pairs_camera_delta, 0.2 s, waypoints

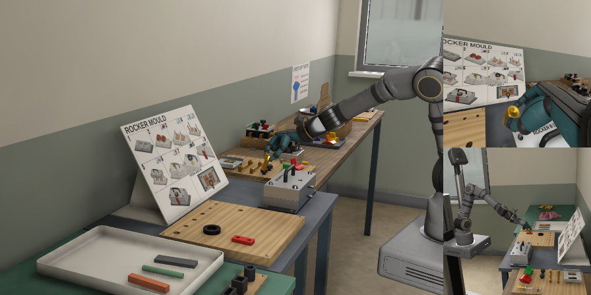R 139 24 1565, -61 79 4, -39 -34 86, 10, tips 12 23 104, 13 56 105, 5 37 53. Base. Camera 557, 2 -97 -25

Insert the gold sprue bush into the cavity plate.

position x=+69 y=-11 z=+48 rotation rx=+2.0 ry=+18.6 rz=-5.3 grip=-10 thumb thumb_x=+1 thumb_y=+15 thumb_z=-5 index index_x=+2 index_y=-15 index_z=-5 middle middle_x=+0 middle_y=+0 middle_z=+1 | base forward=+0 left=+0 turn_left=+0.0
